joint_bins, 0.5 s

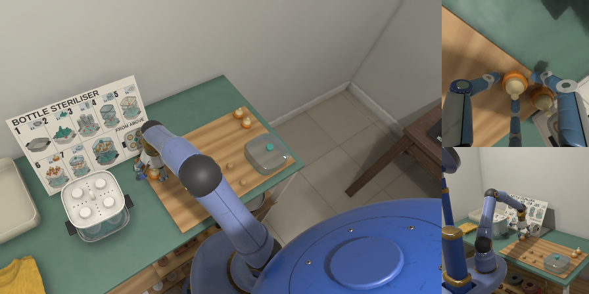R joints -32 38 -30 97 23 51 -16, 542 82 37, 1 0 -100, 99 14 1, 62, tips 0 -39 147, 33 19 146, -34 19 147. Torso joints 515. Base. Camera 4 348 1111, 38 -42 -82, -57 -81 14

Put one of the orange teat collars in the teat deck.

129 131 129 128 130 125 127 111 128 128 128 128 128 128 128 128 128 128 128 128 128
